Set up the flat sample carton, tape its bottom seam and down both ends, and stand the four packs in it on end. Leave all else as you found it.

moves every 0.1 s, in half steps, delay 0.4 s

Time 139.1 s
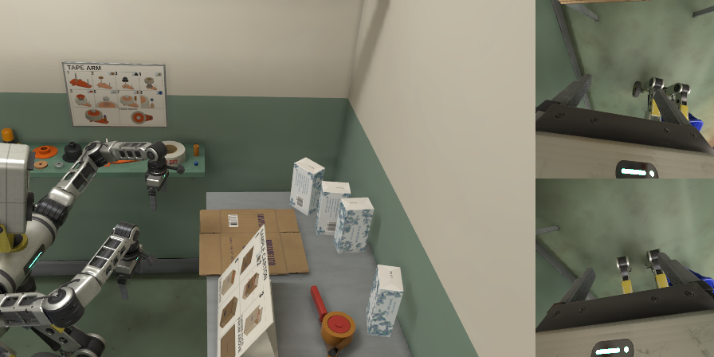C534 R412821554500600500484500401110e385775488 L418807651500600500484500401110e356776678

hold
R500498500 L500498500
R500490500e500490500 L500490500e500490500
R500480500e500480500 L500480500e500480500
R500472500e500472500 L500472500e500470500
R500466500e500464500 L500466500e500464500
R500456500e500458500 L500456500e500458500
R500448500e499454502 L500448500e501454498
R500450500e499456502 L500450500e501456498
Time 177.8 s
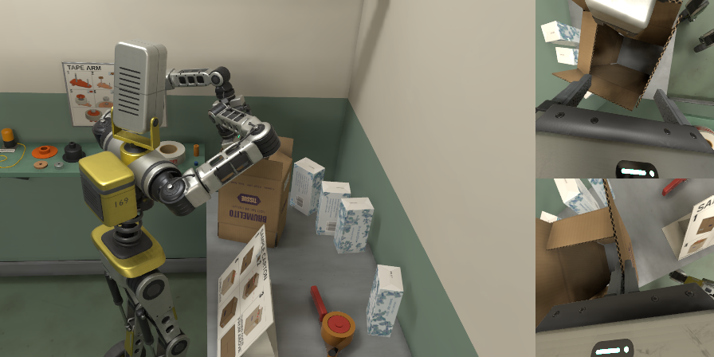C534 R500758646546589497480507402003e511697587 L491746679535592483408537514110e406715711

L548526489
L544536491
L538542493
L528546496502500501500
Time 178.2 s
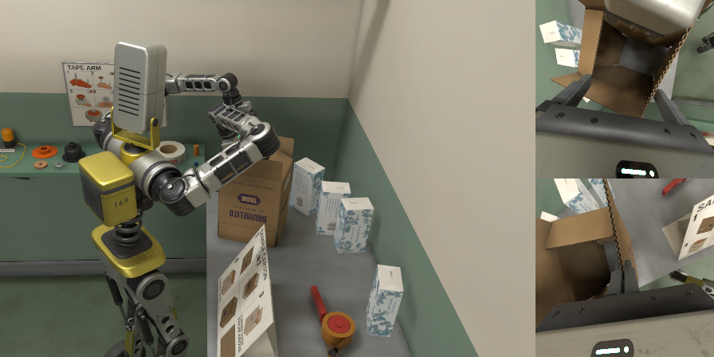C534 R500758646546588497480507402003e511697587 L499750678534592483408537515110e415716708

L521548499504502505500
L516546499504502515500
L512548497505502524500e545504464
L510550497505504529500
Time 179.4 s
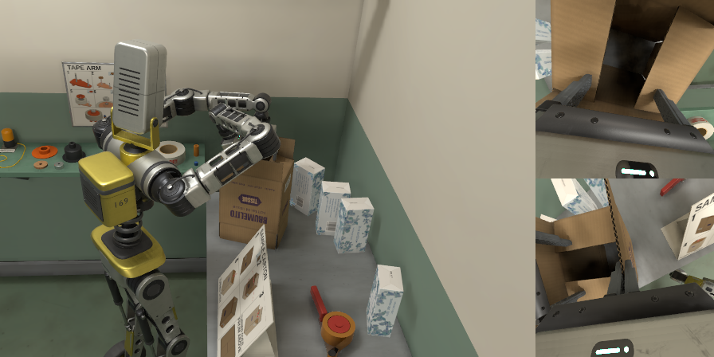C534 R500758646546588496478507403003e511697587 L511768675499600490402501520109e440721686

R503502502499500502500
hold
hold
hold
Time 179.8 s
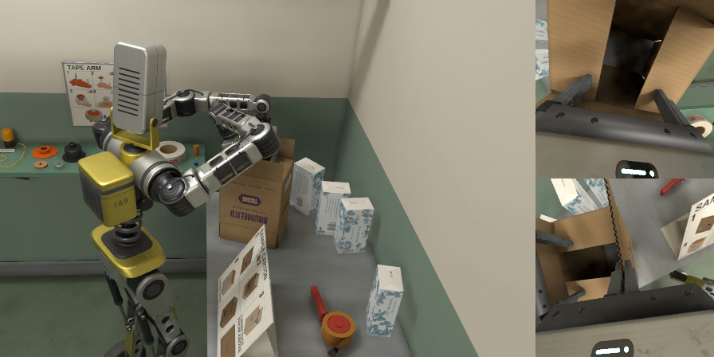C534 R500758646546588496478507403003e511697587 L511768675499600491402501520109e440721687

R502500501
hold
hold
hold
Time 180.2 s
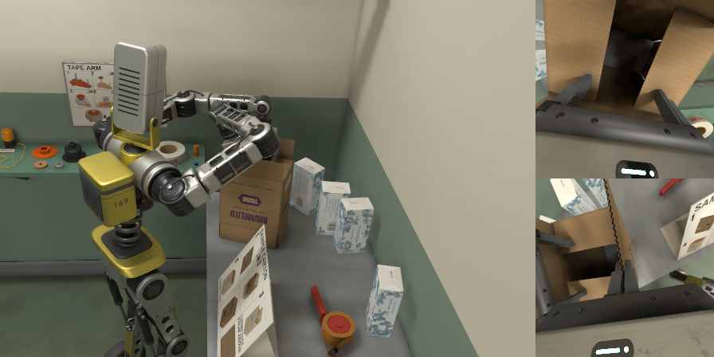C534 R500758646546589495477506403003e511697587 L511770675498600491402500521110e440722686

hold
R502500501500500500521
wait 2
L498508499
R503488500500496503500
R510462497500494503500 L497506500
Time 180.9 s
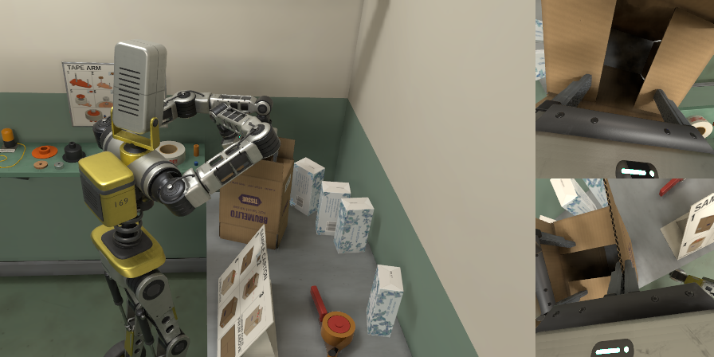C534 R500758646546588495477507403024e511697587 L511770675498600490402500520110e440722686

R515444494
R519440492 L497504500
R518454493509498504500
R512478497523496513500
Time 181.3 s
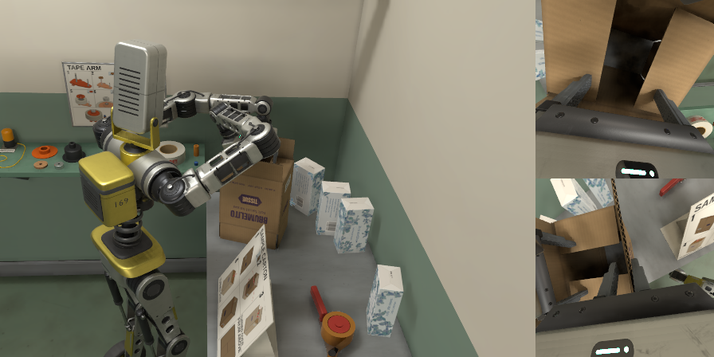C534 R501756646545589496479506402024e512696585 L511770675498600490402500520110e440722686

R510496500539492525476
R510500500558488536500e546554379
R510496497561488539500e538564371
R508494496549490532500
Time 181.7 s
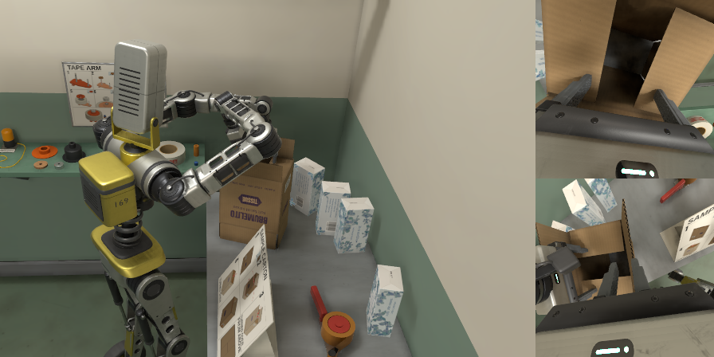C534 R504745644543590502481511402024e514695577 L511770675498599490402500520110e440722687

R503496500530492520500
R500498503513496510500
R500500503503500502500
hold
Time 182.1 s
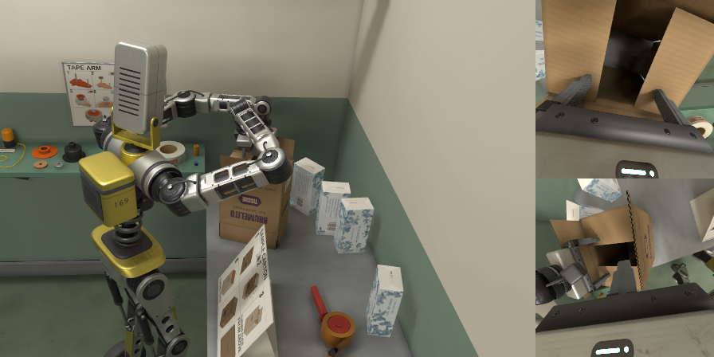C534 R507744644518590540481543412000e521707553 L511770675498600490402500520110e440722687

R500502500
R500506497
R498512493
R498518493
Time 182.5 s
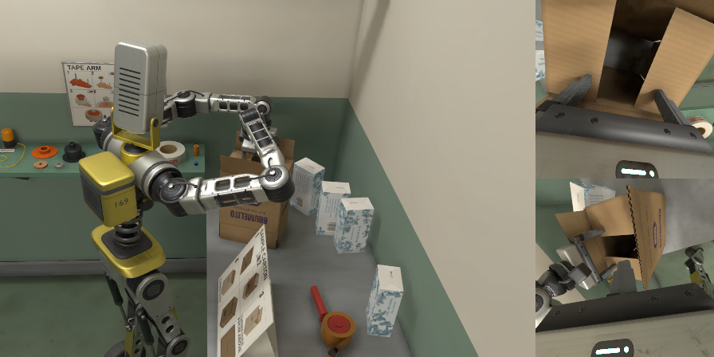C534 R507744644512586549480550416000e522709550 L511770675498599490402500520110e440722687

R498522496
R500520503
R503514510
R504510521
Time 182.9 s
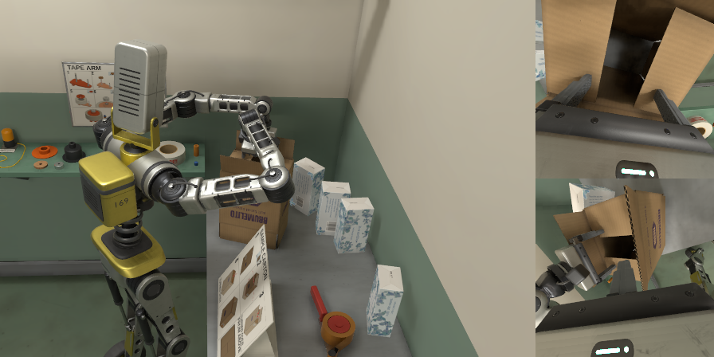C534 R506745643512586549480550416000e522710548 L511770675498599490402500520110e440722687

R509508534
R512510544
R512518547
R510528543503500500500
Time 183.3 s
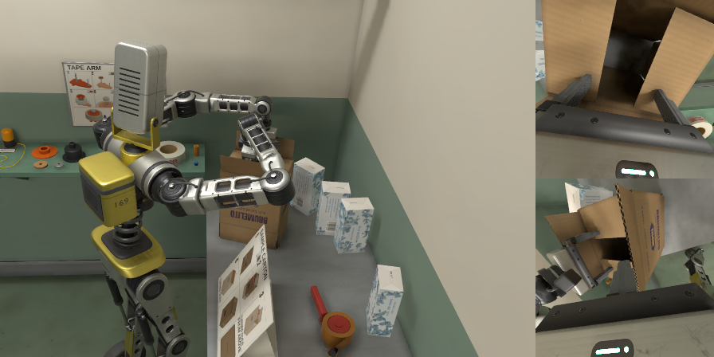C534 R507749644512587549480550416000e523712550 L511770675498599490402500520110e440722687

R509538537507500498500e504512521
R509542532512500497500e505516506
R508542529516500495500
R505540519518500496500
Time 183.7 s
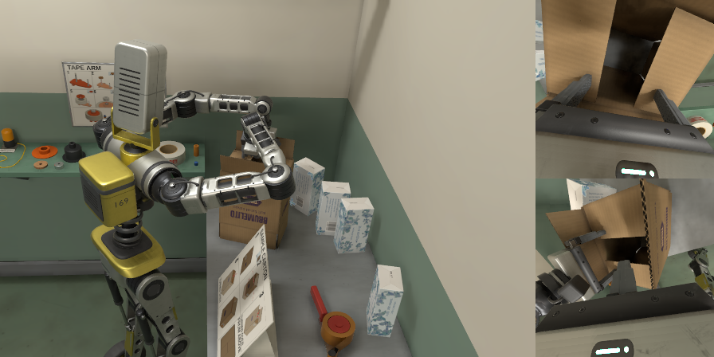C534 R509752653512587549480550416000e524713559 L511770675498599490402500520110e440722687

R502540504518500496500
R499544492515500496500
R499546492512500497500
R499536494
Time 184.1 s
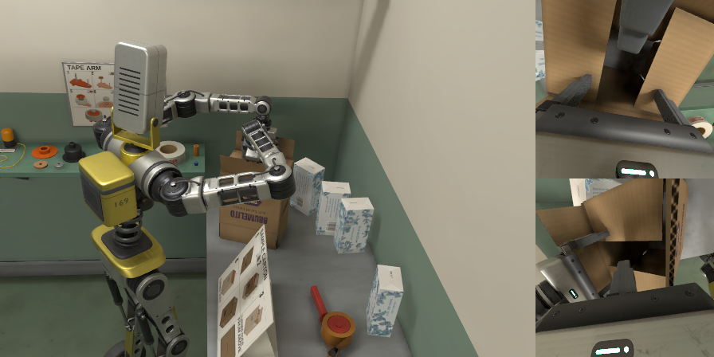C534 R511761660514581557482558421000e525717560 L511770675498599490402500520110e440722687

R500522500
R502514504504502498500
hold
hold
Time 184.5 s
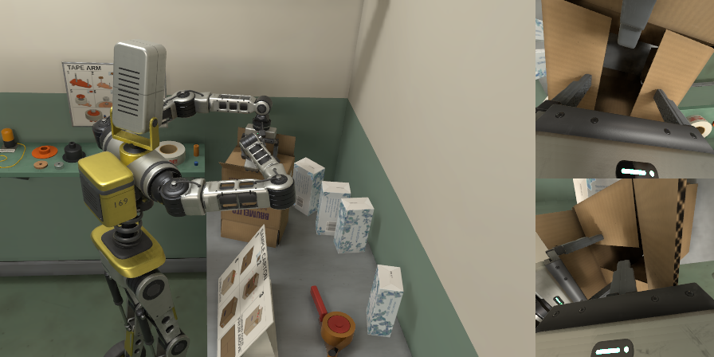C534 R510767658515576564483565426000e526722555 L510770675498600491402500520110e440722687

hold
R502500501
R501488496
R498466489
